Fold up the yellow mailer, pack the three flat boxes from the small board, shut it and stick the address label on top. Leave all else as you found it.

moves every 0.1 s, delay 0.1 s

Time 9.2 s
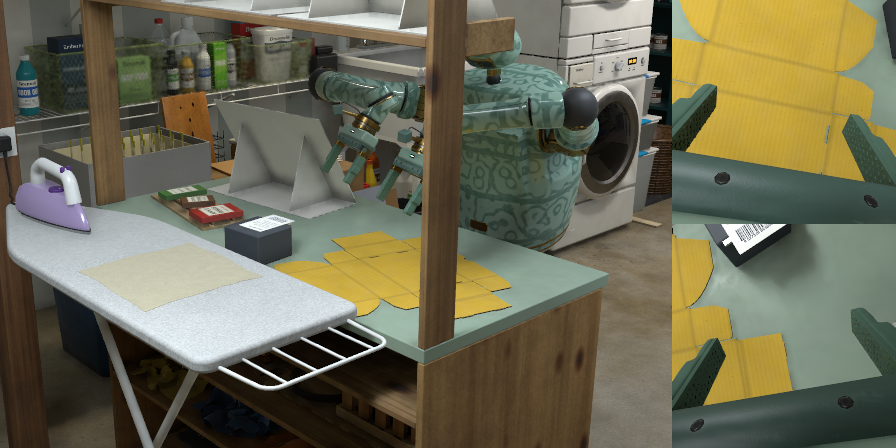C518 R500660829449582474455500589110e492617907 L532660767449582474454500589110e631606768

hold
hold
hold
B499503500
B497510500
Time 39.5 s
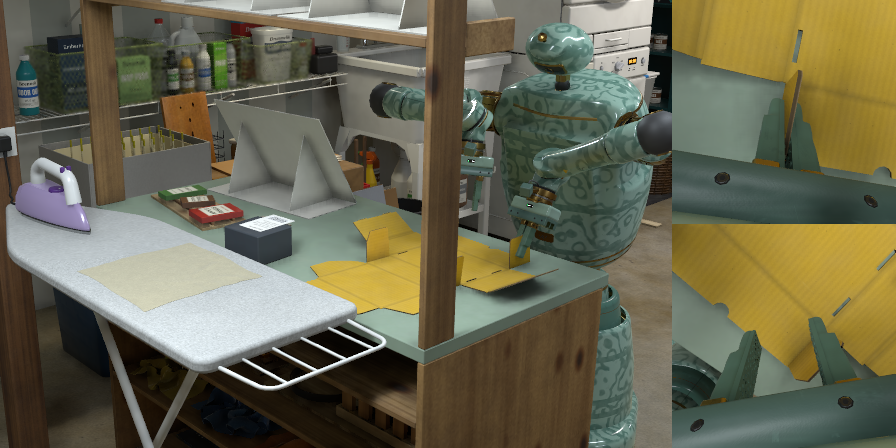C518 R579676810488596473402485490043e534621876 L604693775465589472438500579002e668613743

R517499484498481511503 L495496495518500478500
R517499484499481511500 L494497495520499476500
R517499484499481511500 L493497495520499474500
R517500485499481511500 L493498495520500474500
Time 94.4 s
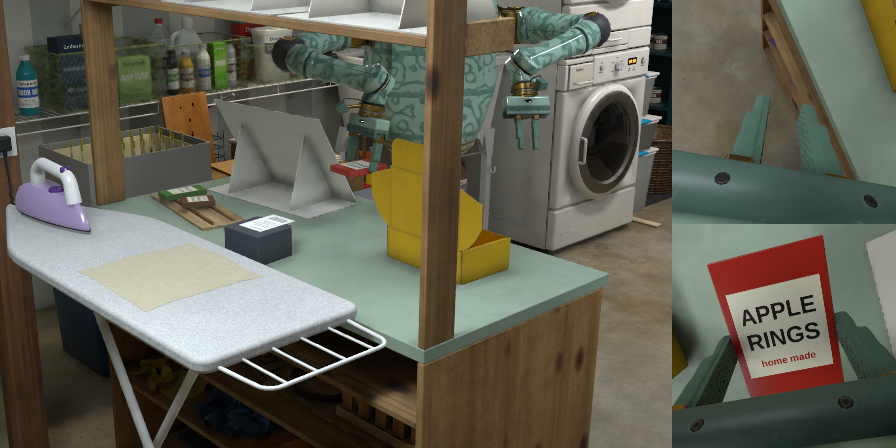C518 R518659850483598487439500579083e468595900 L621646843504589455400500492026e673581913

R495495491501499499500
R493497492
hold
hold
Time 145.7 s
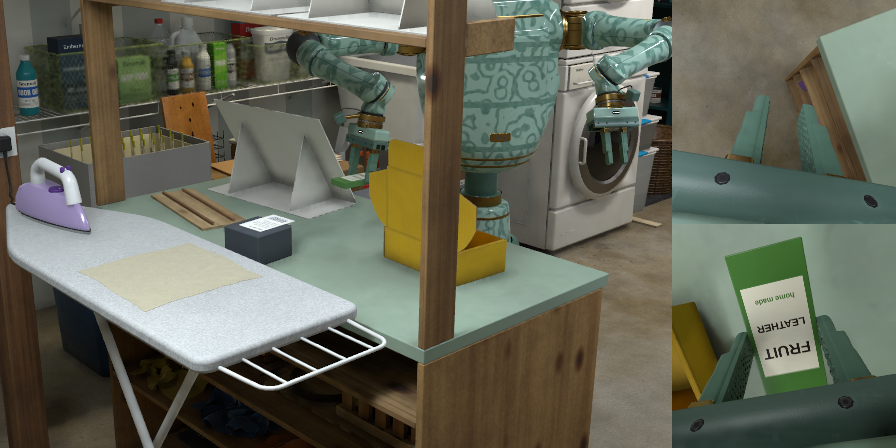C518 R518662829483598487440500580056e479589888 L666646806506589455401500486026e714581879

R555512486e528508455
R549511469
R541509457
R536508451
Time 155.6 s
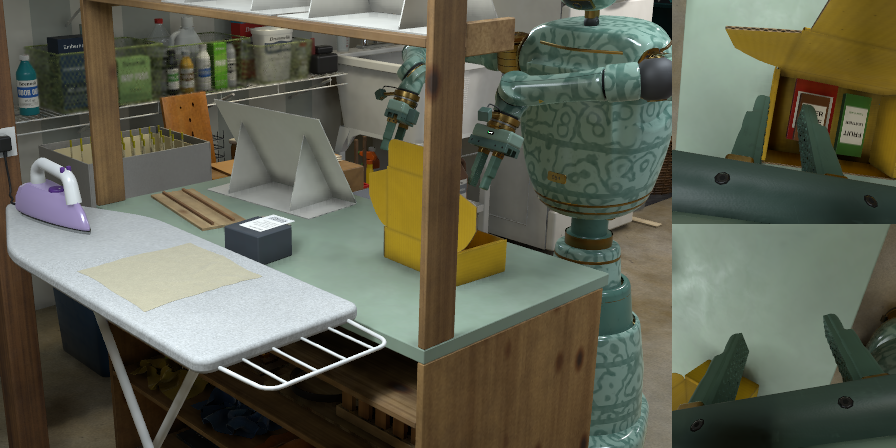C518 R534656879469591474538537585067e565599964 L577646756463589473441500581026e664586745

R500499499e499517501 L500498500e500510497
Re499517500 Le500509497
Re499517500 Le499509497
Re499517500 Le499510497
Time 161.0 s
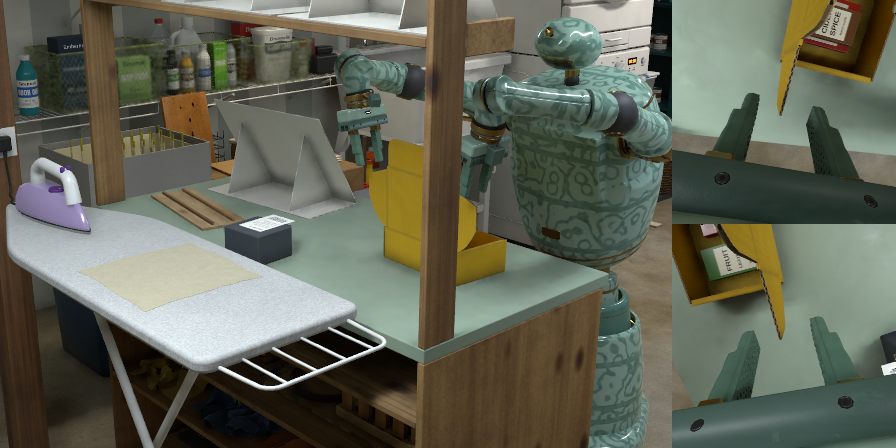C518 R522645798518597482421504439038e546608869 L571644737487597522579496562039e646604748

R510524496 L497524507501500500497
R508520497499501500500 L498520506
R506514498499501500462 L498513504500500500464
R504506500 L499506503
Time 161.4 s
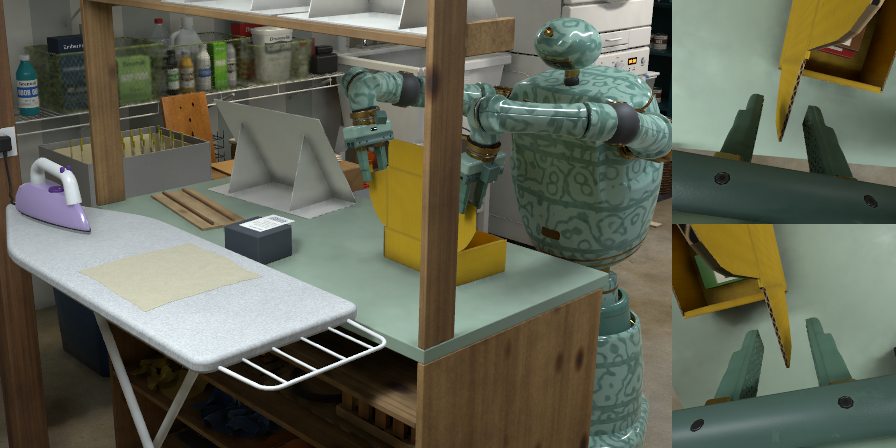C518 R525654797518597481421503439024e543614873 L570654739487596523579496561022e647609745

hold
R501500500 L501501501
R501500500500501500500 L501501502500499500500
R504500502500508500500 L503501504500491500500
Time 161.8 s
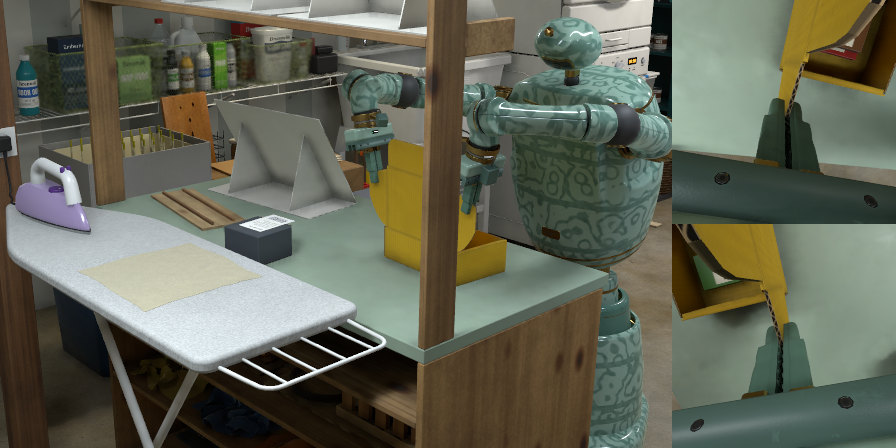C518 R525655797518597481420503440002e543615873 L570654739486597522579497562002e647610745

R507500503499518501500 L506501506499481501500
R513500505499532502500 L508501511499468501500
R517501505499544502500 L509501514499456500500
R518501501499551501500e495508513 L507501517500449500500
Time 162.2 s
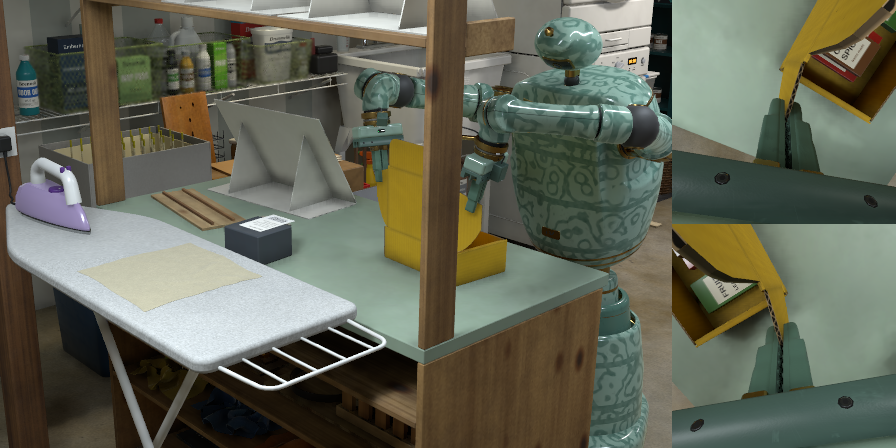C518 R529655799507597476404500473002e540616881 L573654742478597513550500586002e655610740

R518500498499554500500e499505500 L504501518501446499500
R517501495499554501500e503499489 L501501518501446499500
R517501493498553501500e506496481 L499501518500447500500
R514501493497546502500e506498482 L498502516500453501500
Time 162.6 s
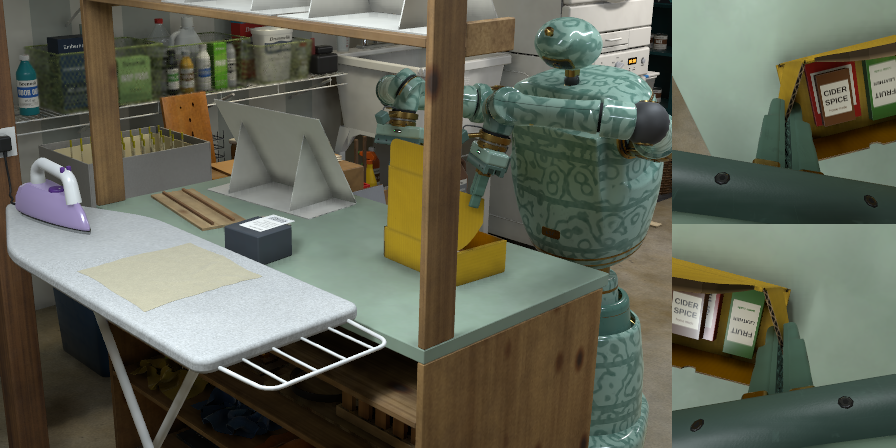C518 R537655798486596477415500552002e539618882 L574654750473596491471501596002e660608739

R511502495496537504500 L499503513499462504500
R512505501491523509500 L505506511495477509500
R514509508487509515500 L513510511490491515500
R516514513484503521500e494502519 L518514512486497519500
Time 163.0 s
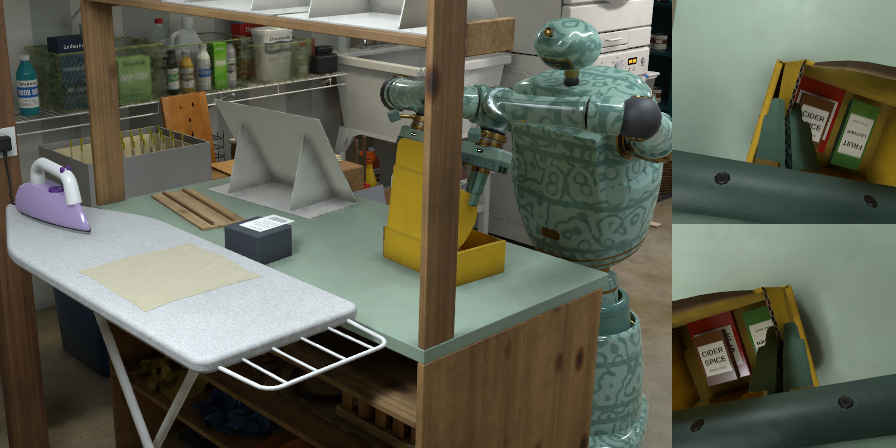C518 R542656797466591477447502585002e540618878 L574656756469591472432499573002e656605741

R517517514483501523500e498489515 L519518513484499521500
R515517513485500521500e501484507 L517517511485499519500
R513516509487500517500e509470494 L513516509487499516500e495495502
R506510507492500510500e516458489 L507509505493500509500e494482509
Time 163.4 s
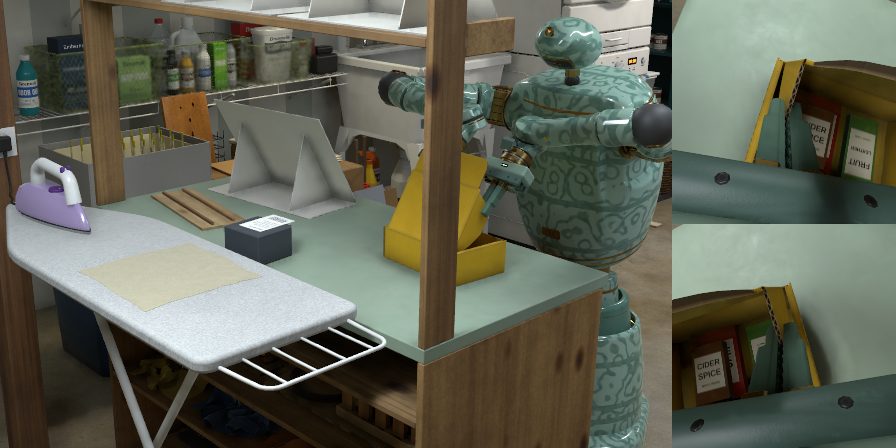C518 R549663802440568457446506584002e539615884 L581663761443567453432494573002e663608738

R500500504500499501500e511469498 L502500501500501499500e501482506
R498496502504499497518 L500496499503501495500e504492502
R498497501 L500497499502500497500e503500499
R502494503501499501500 Le500501500
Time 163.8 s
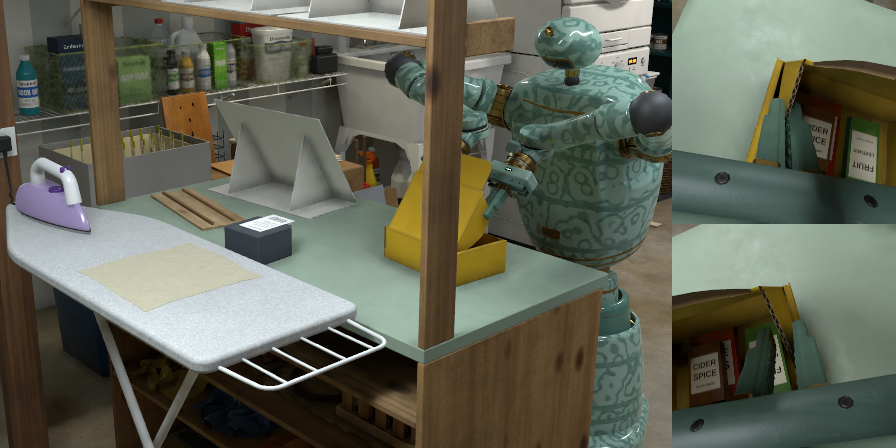C518 R550664803439566456444504583020e543603882 L582664761442566452434495575002e663603740

R509488508502497502500
R511485514506496502500
R508488520514497501500
R498490525520499496500
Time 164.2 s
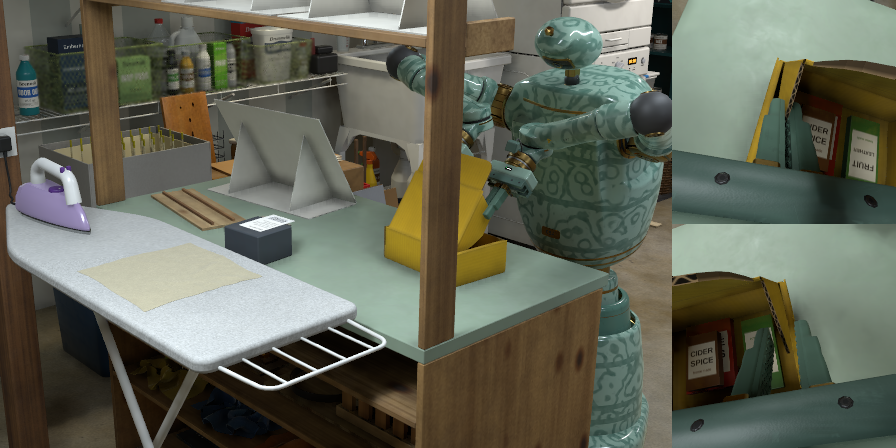C518 R553660808440568458441497580020e544599885 L582664761442566452433495574002e663603740

R487491527522501488500
R486492523513504476503
R496494513498507466500
R503494507489509461504
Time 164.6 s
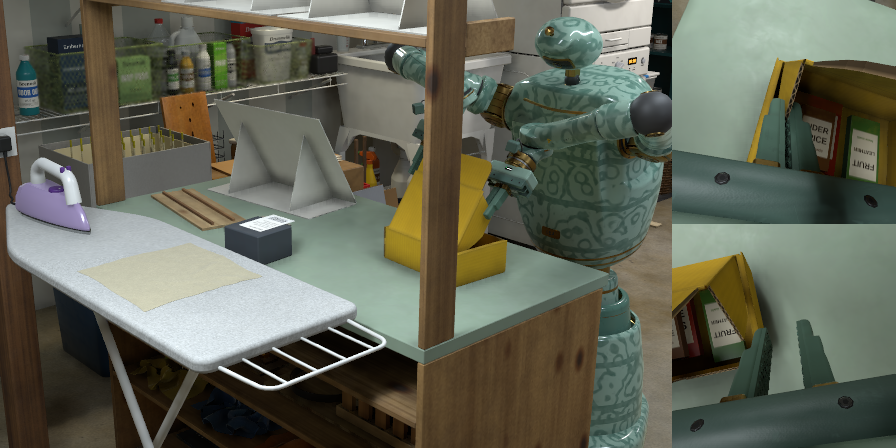C518 R549656817460588476441495581023e544596895 L582664761442566452433495574002e663603740

R504492504486510459500
R503490502485510459503
R503489500484510459500
R502487497484510459503
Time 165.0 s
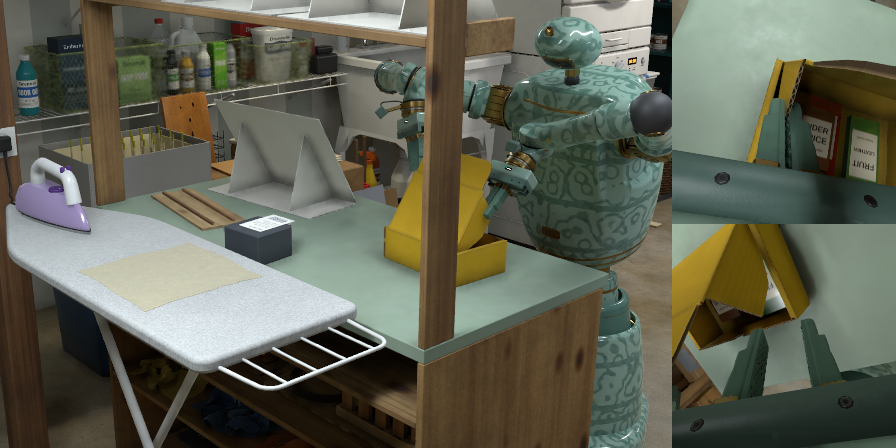C518 R551652819512590459465542583030e537612911 L582664761442566452433495574002e663603740

R501485494485510459500
R501485491485510458504
R501485489485510458500
R500486489485509461503
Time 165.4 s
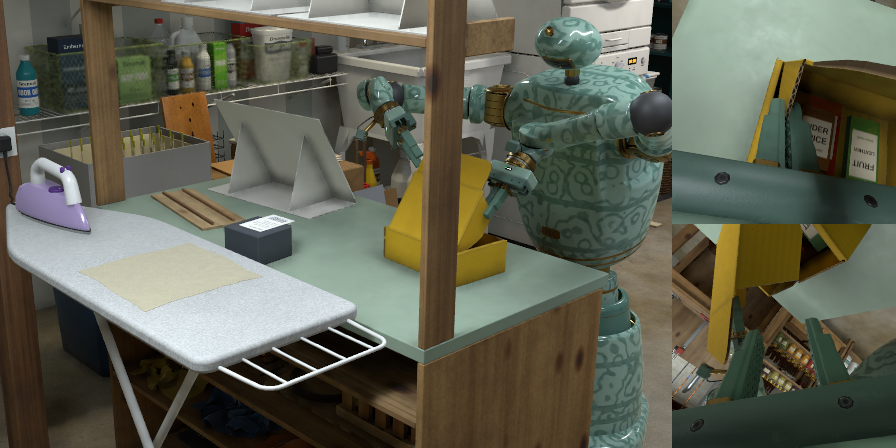C518 R551646816553557437513568572037e537628920 L582664761442566452433495574002e663603740

R500487490486509464500
R499489492488508467500e504528507
R499491494490507471500
R499494496493505479500
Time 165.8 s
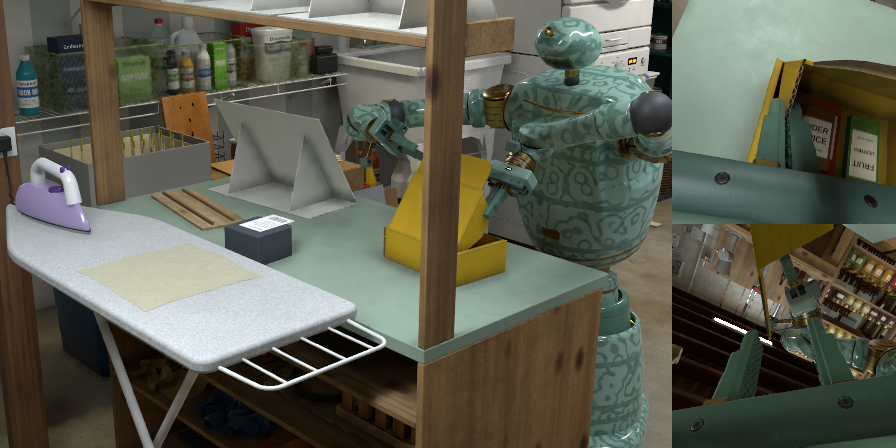C518 R550640812562512423556561555040e538642923 L582664761442566452433495574002e663603740

R500498499496502490500
R501500500498501498503
hold
R501500500500500500500
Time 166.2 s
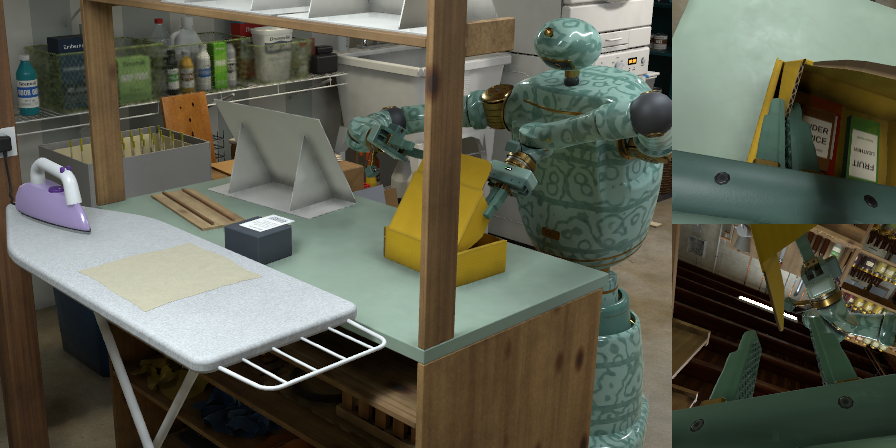C518 R550639812560500420566556550043e539647924 L582664761442566452433495574002e663603740

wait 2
R509500489
R516500480500500500497
R516499480
R511499486500500500460
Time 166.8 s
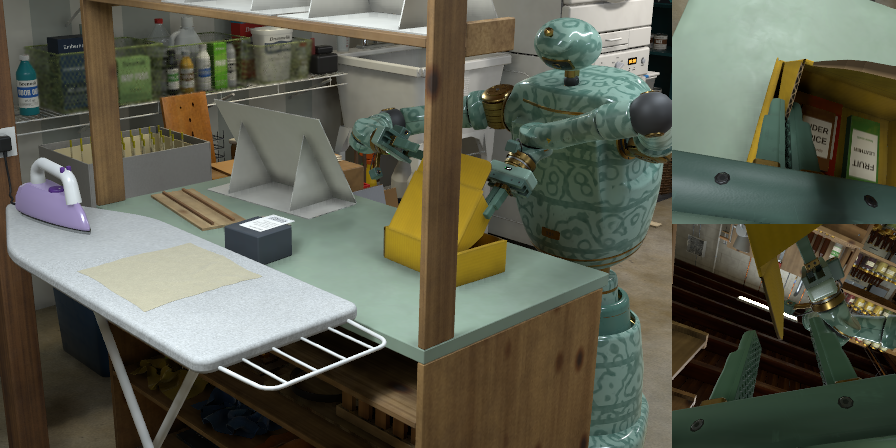C518 R553639807561500421566556550040e538648921 L582664761442566452433495574002e663603740

R506500493
hold
hold
hold
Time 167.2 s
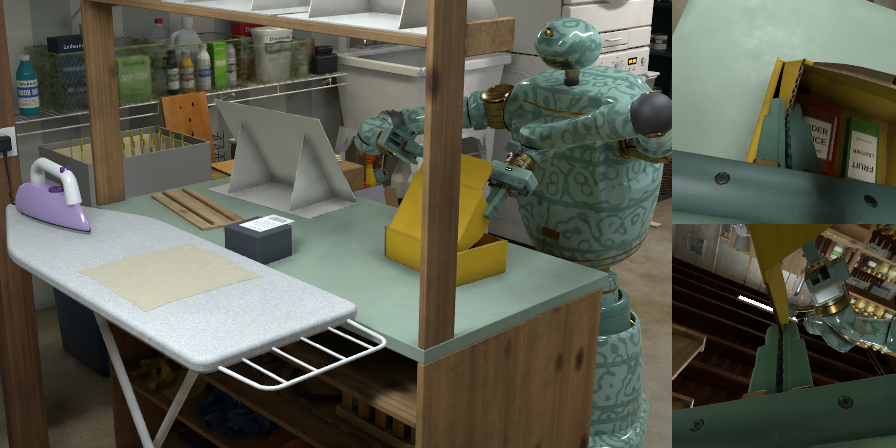C518 R556639803560499420566556550002e538648918 L582664761441565452433495574002e663603740

hold
L500499500500500499518
hold
L502497501499501499500
L507492505499503499500
